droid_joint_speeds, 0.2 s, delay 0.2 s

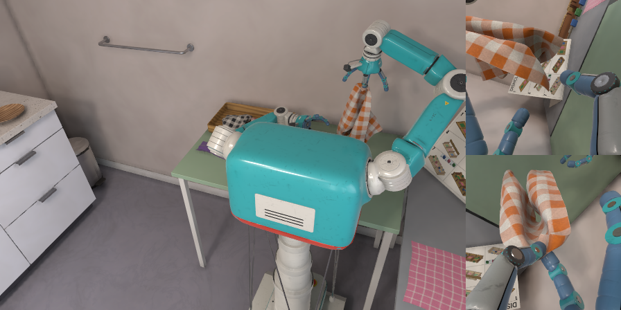R joints 115 53 -62 95 110 -103 77, 425 -126 437, 24 7 -97, 97 -8 24, 0, tips 0 -5 124, 75 0 122, 0 6 122, -75 0 122. L joints 44 31 -39 82 137 -63 -16, 449 17 184, -24 -97 1, -89 21 -41, 50, tips 0 32 123, 96 0 108, 0 -32 123, -96 0 108. Torso joints 424. Base. Camera -833 -241 1095, 68 38 -62, 42 -90 -9

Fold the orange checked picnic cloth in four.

[0.00, 0.00, 0.00, 0.00, 0.00, 0.00, 0.00, 1.00, 0.000, 0.000, 0.000, 0.000, 0.000, 0.000, 0.000, 0.000, 0.000, 0.000, 0.000, 0.000, 0.09, -0.04, -0.14, -0.06, 0.04, 0.10, -0.09, 0.60, 0.000, 0.000, 0.000, 0.000, 0.000, 0.000, 0.000, 0.000, 0.000, 0.000, 0.000, 0.000, 0.002, 0.000, 0.000, 0.00]
